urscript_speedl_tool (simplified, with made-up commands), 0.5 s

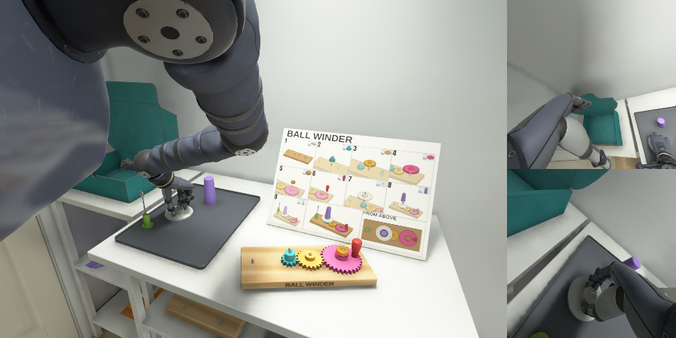R -244 452 753, 0 100 0, 39 0 92, 29, tips 14 27 126, 24 71 126, 6 72 126, -10 40 66, -22 39 60. L -323 -73 785, 0 100 0, 1 0 -100, 96, tips 15 12 123, 21 -106 124, 4 -106 125, -13 -107 122, -28 -104 102. Camera 476, 0 39 92, 100 0 0

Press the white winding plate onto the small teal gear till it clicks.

right: speedl(in_tool([0.000, 0.000, 0.000, 0.00, 0.00, 0.00]), a=5)
right: rq_move(230)
right: set_thumb([0.003, 0.039, -0.016])
right: set_index([-0.002, -0.025, -0.006])
right: set_middle([0.000, -0.022, -0.008])
right: set_ring([0.000, 0.000, -0.006])
right: set_little([0.001, 0.000, -0.004])
left: speedl(in_tool([0.000, 0.000, 0.000, 0.00, 0.00, 0.00]), a=5)
left: rq_move(0)
left: set_thumb([0.000, 0.000, 0.000])
left: set_index([0.000, 0.000, 0.000])
left: set_middle([0.000, 0.000, 0.000])
left: set_ring([0.000, 0.000, 0.000])
left: set_little([0.000, 0.000, 0.000])
